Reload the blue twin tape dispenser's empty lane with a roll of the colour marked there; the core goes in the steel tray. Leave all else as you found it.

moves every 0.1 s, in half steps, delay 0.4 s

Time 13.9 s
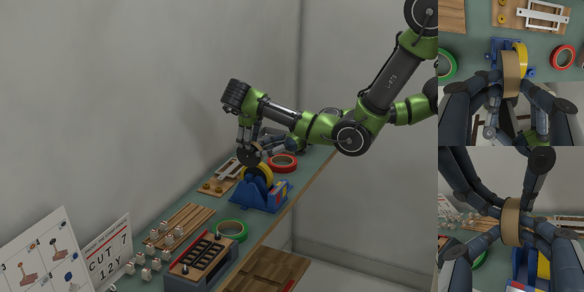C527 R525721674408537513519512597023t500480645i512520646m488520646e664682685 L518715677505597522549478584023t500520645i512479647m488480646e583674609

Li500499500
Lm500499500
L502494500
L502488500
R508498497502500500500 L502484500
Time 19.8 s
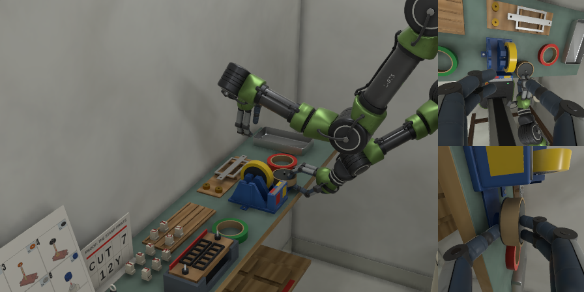C527 R555759696416525548478403512024t500479645i512520647m488520647e670682685 L518700677508596527549472583042t500530645i512471647m488471646e580673610

hold
R506500498
R514500493t500498500
R527498486
R542496475
R550494470
R550494472
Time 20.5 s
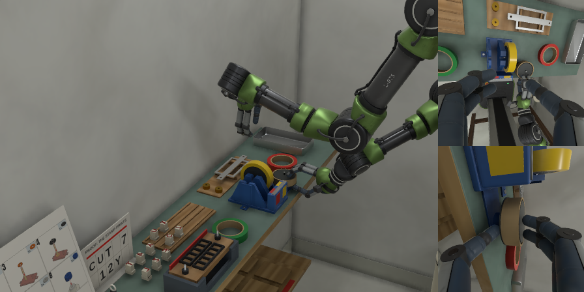C527 R555759696416525548478403512031t500476645i512525647m488524647e670682685 L518700677508596527549472583042t500530645i512471647m488471646e580673610

R537494479
hold
hold
hold
hold
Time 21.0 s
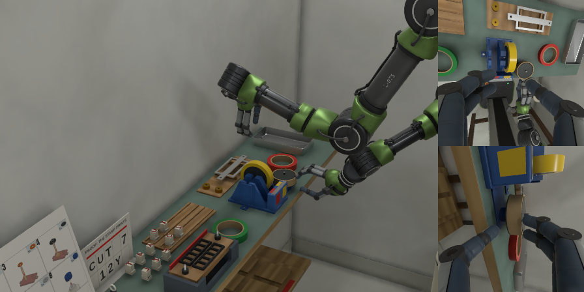C527 R563759691416525548478403512033t500474645i512525647m488525647e677682686 L518700677508596527549472583042t500530645i512471647m488471646e580673610

hold
R504492500496500496500t500495501i500504500m500505500
R504484500489500493500t500487501i500513500m500513500
R502472500479500485500t500479501i500521500m500520500
R500462502470500480500t500475500i500526500m500525500
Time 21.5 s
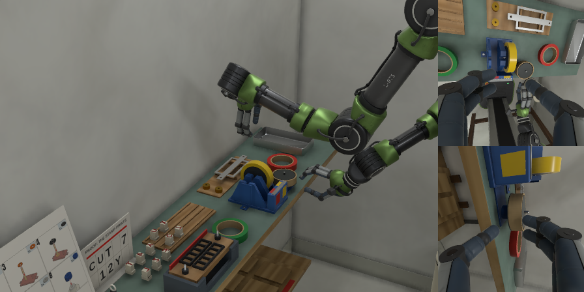C527 R565759690416525548478403512033t500474645i512525647m488525647e679682687 L518700677508596527549472583042t500530645i512471647m488471646e580673610

R496456502464500476500t500479499i500521499m500521499
R494458504460498473500i500513499m500514499
R488464507458498473500
R481472511458498473500t500498500
R475480514458500473500m500501500
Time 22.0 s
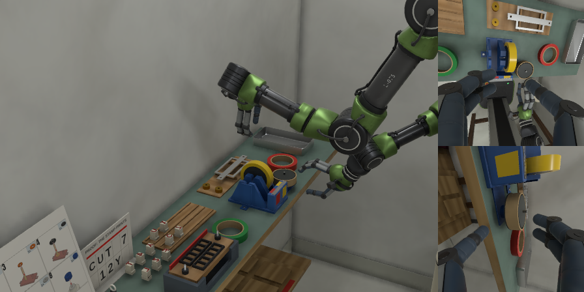C527 R565755690418535545472406521072t500455646i512544647m488543647e682682688 L518700677508596527549472583042t500530645i512471647m488471646e580673610

R471486518458500471500
R469488518458500471500
R469488520458498471500
R470488522458498471500
R472488522458498471500
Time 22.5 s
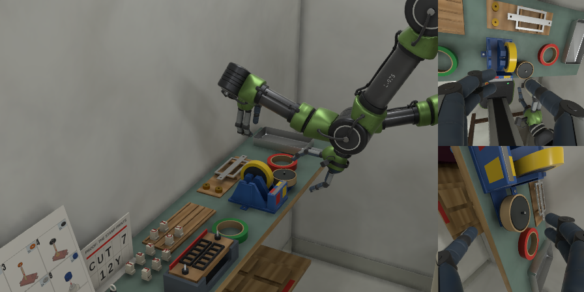C527 R563750692426559533456421543098t500442645i512556646m488557646e679682686 L518700677507596527549472583042t500530645i512471647m488471646e580673610

R472490522458500471500
R472490522458500471500
R470490522458500471500
R470490522458500471500
R472496522462500473500
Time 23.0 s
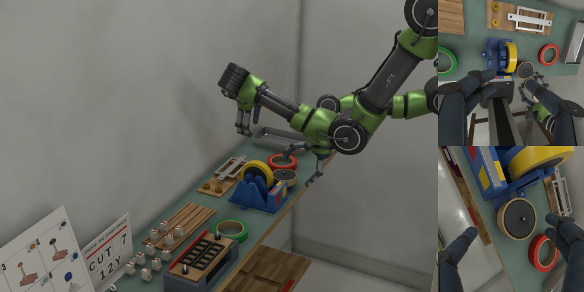C527 R557748695443581509440451563098t500442645i512557646m488557646e663682687 L518700677507596527549472583042t500530645i512471647m488471646e580673610

R475502520464498475500
R483518515472498480500
R491532509483500487500
R496542504491500493500
R500542500
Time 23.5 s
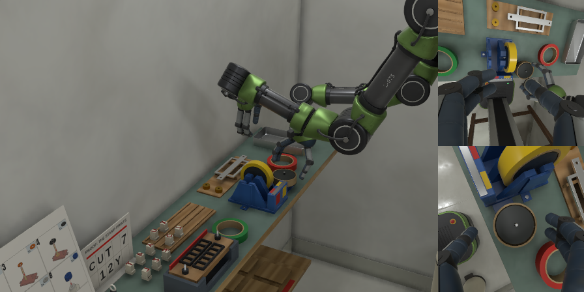C527 R550747699461591484433484573098t500442646i512557646m488557646e642676696 L518700677507596527549472583042t500530645i512471647m488471646e580673610

R502532500
R504522500
hold
hold
hold
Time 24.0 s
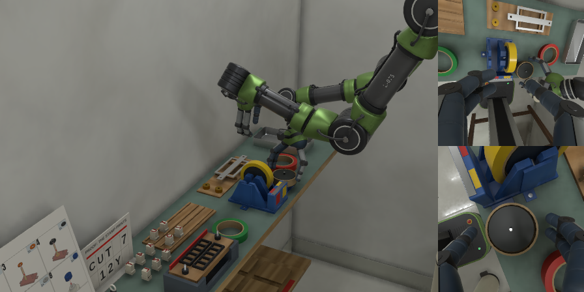C527 R548754701470591472432500573098t500442645i512557646m488557646e628669702 L518700677507596527549472583042t500530645i512471647m488471646e580673609

hold
Rt500504500i500495500m500495500
Rt500505500m500494500
Rt500505500i500494500m500494500
Rt500505500i500494500m500494500
Rt500505500i500494500m500494500
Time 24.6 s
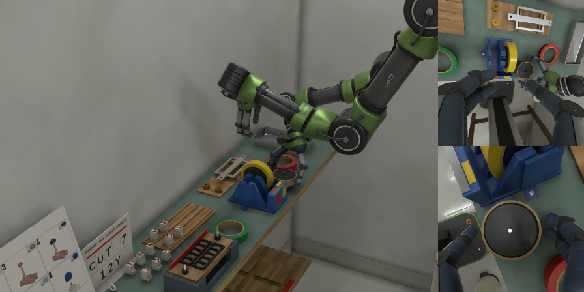C527 R548757701470591472432500573098t500442645i512557646m488557646e626668703 L518700677508596527549472583042t500530645i512471647m488471646e580673610

Rt500505500i500494500m500494500
Rt500505500i500495500m500494500
Rt500505500i500495500m500494500
Rt500501500i500499500m500499500
Rt500505500i500497500m500497500
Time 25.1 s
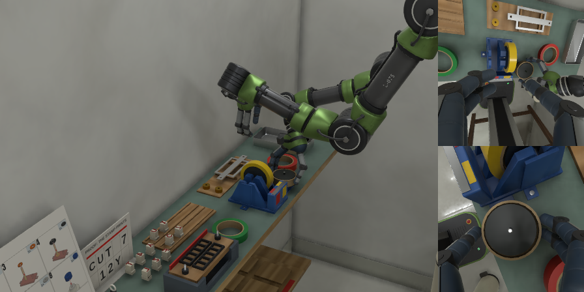C527 R548757701470591472432500573081t500450645i512548646m488548646e626668703 L518700677508596527549472583042t500530645i512471647m488471646e580673609

Rt500508500i500495500m500495500
R502494500
R502488500500502500500i500493500m500493500
R502474498500508500500t500507500
R504462500500516500500
R504452504500526502500
R507450512500536502500
R508460527498544500500
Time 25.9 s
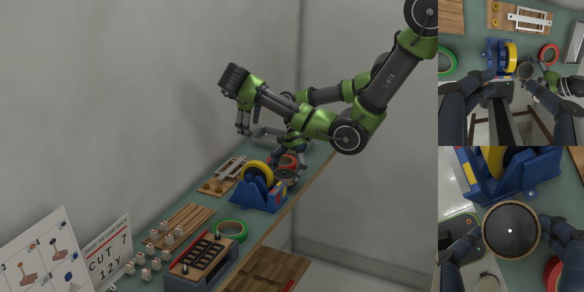C527 R548756701470591472433500574075t500453645i512545646m488545646e626668703 L518700677508596527549472583042t500530645i512471647m488471646e580673609

R509474543498548500500
R510486557500548500500
R511494565500550502500
R511498567500550502500
R511498567500550500500
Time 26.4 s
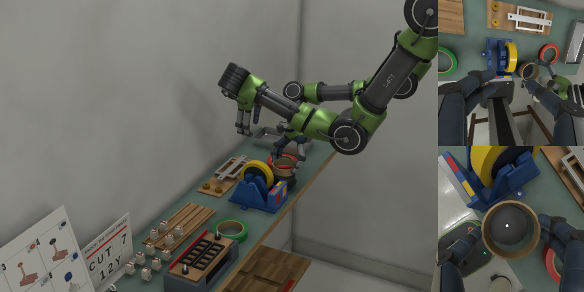C527 R548747704465591480450500587075t500453645i512545646m488545646e636674700 L518700677508596528549472583042t500530645i512471647m488471646e580673609

R511498569500550500500
R511498569500550500500
R511500569500550500500
R509500570500550500500
R509498570500550502500
